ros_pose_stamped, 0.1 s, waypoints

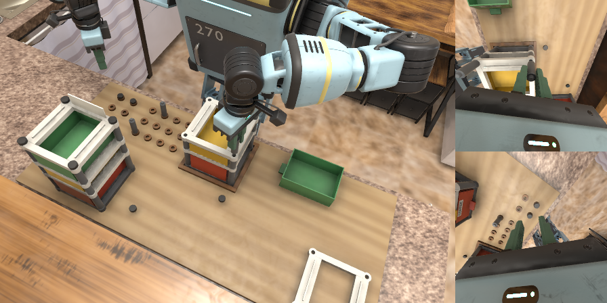R 334 -278 197, 0 0 -100, -70 -71 0, 31. L 433 194 230, 0 1 -100, 97 -24 0, 17. Base. Camera 851 343 845, -52 -21 -83, -44 90 5
right_pose: {position: {x: 0.3340, y: -0.2779, z: 0.1971}, orientation: {x: 0.926, y: -0.378, z: 0.001, w: 0.000}}
right_gripper: {position: 0.0306}
left_pose: {position: {x: 0.4326, y: 0.1937, z: 0.2300}, orientation: {x: -0.788, y: -0.615, z: -0.002, w: 0.002}}
left_gripper: {position: 0.0165}
base: {forward: 0.0000, left: 0.0000, turn_left: 0.000}

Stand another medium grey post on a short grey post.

right_pose: {position: {x: 0.3339, y: -0.2775, z: 0.1972}, orientation: {x: 0.926, y: -0.378, z: 0.000, w: -0.003}}
left_pose: {position: {x: 0.4324, y: 0.1938, z: 0.2180}, orientation: {x: -0.789, y: -0.615, z: -0.002, w: 0.001}}
left_gripper: {position: 0.0000}
base: {forward: 0.0002, left: 0.0000, turn_left: 0.000}
